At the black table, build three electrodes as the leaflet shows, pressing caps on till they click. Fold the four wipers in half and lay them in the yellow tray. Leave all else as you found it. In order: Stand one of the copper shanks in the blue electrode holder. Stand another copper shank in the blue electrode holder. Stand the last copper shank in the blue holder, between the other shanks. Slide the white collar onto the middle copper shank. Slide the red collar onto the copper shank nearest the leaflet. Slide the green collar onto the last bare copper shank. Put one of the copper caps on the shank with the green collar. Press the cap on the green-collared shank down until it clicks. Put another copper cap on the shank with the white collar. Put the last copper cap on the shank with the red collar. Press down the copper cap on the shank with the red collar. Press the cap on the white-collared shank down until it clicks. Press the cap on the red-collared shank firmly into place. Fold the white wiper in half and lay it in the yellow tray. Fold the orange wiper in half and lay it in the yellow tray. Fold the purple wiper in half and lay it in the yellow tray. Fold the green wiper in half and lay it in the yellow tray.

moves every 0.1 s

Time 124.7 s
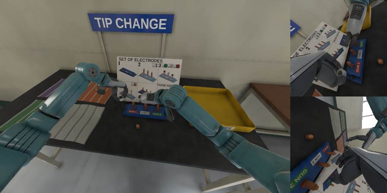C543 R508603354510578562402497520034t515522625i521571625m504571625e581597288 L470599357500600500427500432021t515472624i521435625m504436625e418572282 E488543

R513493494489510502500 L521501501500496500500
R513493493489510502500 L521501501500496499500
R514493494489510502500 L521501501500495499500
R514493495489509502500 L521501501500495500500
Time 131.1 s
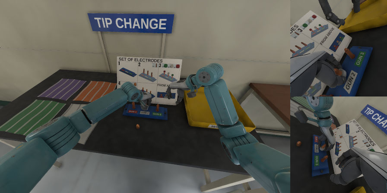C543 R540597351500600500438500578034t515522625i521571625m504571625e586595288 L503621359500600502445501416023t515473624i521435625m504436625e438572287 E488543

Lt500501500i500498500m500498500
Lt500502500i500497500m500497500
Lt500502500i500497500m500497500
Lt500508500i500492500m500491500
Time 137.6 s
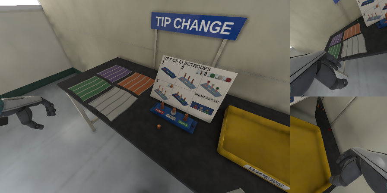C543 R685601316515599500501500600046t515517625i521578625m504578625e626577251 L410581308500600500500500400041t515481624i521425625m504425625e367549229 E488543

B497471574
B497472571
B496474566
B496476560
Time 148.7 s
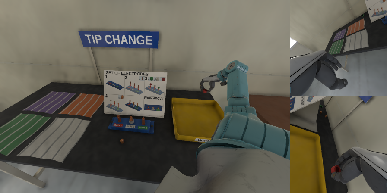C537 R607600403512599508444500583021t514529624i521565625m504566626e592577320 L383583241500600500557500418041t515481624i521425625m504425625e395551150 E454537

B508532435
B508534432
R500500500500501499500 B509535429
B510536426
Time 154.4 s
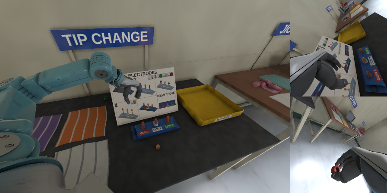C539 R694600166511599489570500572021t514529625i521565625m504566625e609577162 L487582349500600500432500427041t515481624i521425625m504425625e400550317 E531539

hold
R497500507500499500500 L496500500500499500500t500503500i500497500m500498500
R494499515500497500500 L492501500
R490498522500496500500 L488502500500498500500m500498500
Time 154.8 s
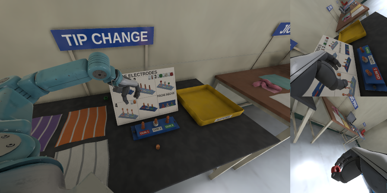C539 R692599170511599489568500574021t514529625i521565625m504566625e608578162 L485583349500600500433500426045t515483624i521423625m504423626e399549316 E531539

R488498527500495500500 L486502500500497500500
R486498534500494500500 L482502500500496500500
R484497539500494500500 L479502501500496500500
R481497544501493500500 L476503501500495500500
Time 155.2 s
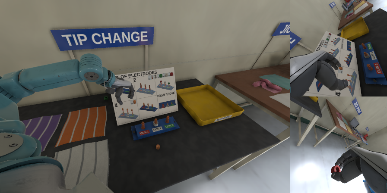C539 R686598185513599490561500579021t514529625i521565625m504566625e606584164 L477583349500600500437500422046t515484624i521422625m504422626e393545310 E531539

R480497547501492501500 L475503500500495500500
R480497548501491501500 L474503500500495500500
R480497548500491501500 L474503500500495500500
R479497548500492500500 L474503501499495500500
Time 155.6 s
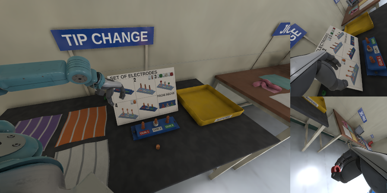C539 R677597206513599491551501586021t514529625i521565625m504566625e605587168 L466585349500600500443500417046t515484624i521422625m504422626e386536300 E531539

R479496548501492500500 L475503501499495500500
R480496548501491501500 L475503501500495500500
R480496548501491501500 L474503500500495500500
R480497548501492500500 L474503500500495500500
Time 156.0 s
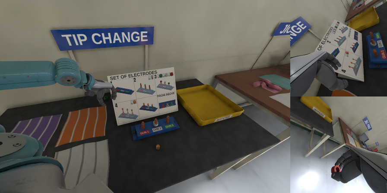C539 R668595227514599494540500592021t514529625i521565625m504565625e607588173 L455586350500600500450500414046t515484624i521422625m504422626e382527291 E531539

R480497548501492500500 L474503501500495500500
R480497548500491500500 L474503501500495500500
R480496548500491500500e509499523 L474503501500495500500
R480496548501492500500 L475503500500495500500
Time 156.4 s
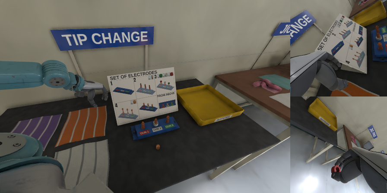C539 R659594247515599495528501596021t514529625i521565625m504565625e611588181 L444587350500600500456500410046t515484624i521422625m504422626e380521282 E531539

R479497548501492501500 L475503500500495500500
R478497546501492500500 L475503501500495500500
R475497543501492500500 L476504503500495500500
R470498539501491501500 L478505505500495501500e498499492
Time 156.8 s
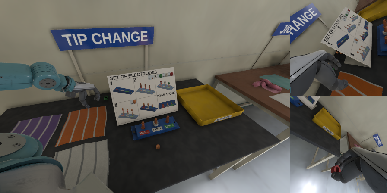C539 R649593267515599497517500599021t514529625i521565625m504565625e613587193 L433589351500600500463500407046t515484624i521422625m504422626e380518276 E531539

R466499535501491501500 L479505507500495501500
R460501529501491500500 L481505509500495500500
R456501524501491500500e491510518 L483506511500496500500
R453501521500491501500 L485507513
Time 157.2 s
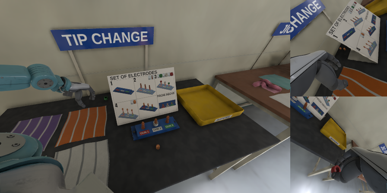C539 R632593279515599500504500600021t514529625i521565625m504565625e611590201 L426591355500600500469500405046t515484624i521422625m504422626e380518275 E531539

R452502521500492501500 L486508515
R452502520500492501500 L488508517
R452502520501491501500 L490508518
R452502520501491501500 L492509520
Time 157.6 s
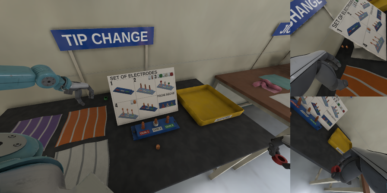C539 R613594286514599501493500600021t514529625i521565625m504565625e608593209 L421594361500600500469500405046t515484624i521422625m504422626e380521279 E531539

R452502520500491501500 L493510522500501500500
R451502520500491501500 L494509523
R452501520501491500500e483507527 L493509523
R452502520501491500500 L493510523
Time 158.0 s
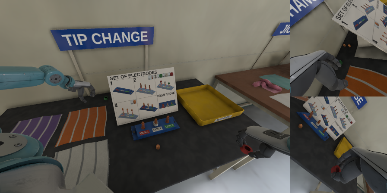C539 R593594295514599504480499598021t514529625i521565625m504565625e602595219 L418598371500600499468500405046t515484624i521422625m504422626e381526287 E531539

R452502521500491501500 L493510523
R452502520500492501500 L493509523
R452501520501492501500 L493509523
R451501520501491501500 L494509523
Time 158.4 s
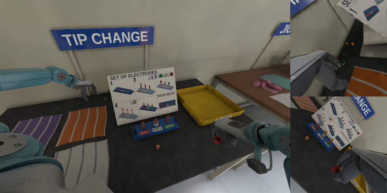C539 R572595304512599506468499595021t514529625i521565625m504565625e594596231 L415603381500600499468499405046t515484624i521422625m504422626e383532294 E531539

R451502520500491501500e489492524 L494509523
R451502520500491501500e500483523 L494510523
R452502520501491501500e504477523 L494510523501501500500
R452502520501491501500e502475525 L496510522
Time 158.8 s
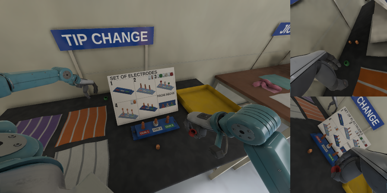C539 R548596313511599507454499589021t514529625i521565625m504565625e592590241 L412607392501600500467500406046t515484624i521422625m504422626e386539301 E531539

R452502520501491501500e497475527 L498511521
R453502520500492501500e486482527 L502512520
R453501521500492501500 L505512519
R452501521501491501500 L507513518
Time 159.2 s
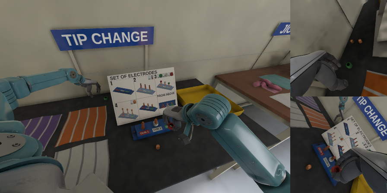C539 R528597322510599508443499582021t514529625i521565625m504565625e586582253 L414612400501600500467500406046t515484624i521422625m504422626e391546308 E531539

R451502520501491501500e476482524 L509513517500500501500
R452504520501491501500e483472524 L512514516
R456506521501492501500e483469523 L515514515
R464512520501495502500e482474519 L514513513
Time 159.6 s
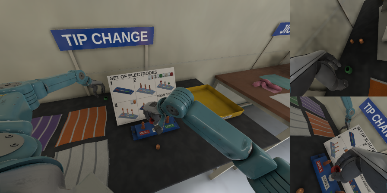C539 R508599331509599510434498575021t514529625i521565625m504565625e576572264 L419618407500600500467500406046t515484624i521422625m504422626e399553315 E531539

R472517518e483481513 L511511512
R480519516e484487509 L509509510
R485518514e485491508 L508508508
R489514511e488494506 L506506506
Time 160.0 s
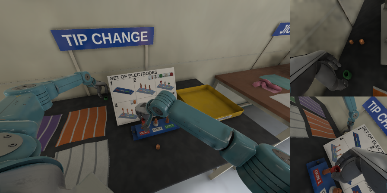C539 R499607337508599510433497574021t514529625i521564625m504565625e569565268 L423622411500600500467500406046t515484624i521422625m504422626e405557319 E531539

R493510507500500500500e491496504 L504504504
R496505503e495497502 L502502502
hold
R500500500
hold
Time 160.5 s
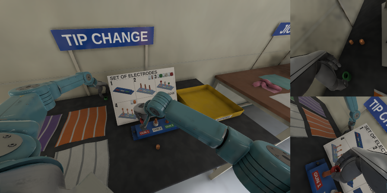C539 R498609339508599511433497574021t514529625i521564625m504565625e566564269 L423623412500600500467500406046t515484624i521422625m504422626e406558320 E531539

hold
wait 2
R500501500 L501502500
R500502500501500499500e501495501 L501504499
R500503500e502493502 L501506499
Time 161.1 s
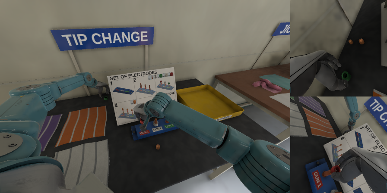C539 R498609339508599511433497574021t514529625i521564625m504565625e566563269 L424624411500600500467500406046t515484624i521422625m504422626e406558320 E531539

R500504500e501495501 L500507500
R501505500e500499501 L500508500
R501505500 L500508500
R500506499 L500508500
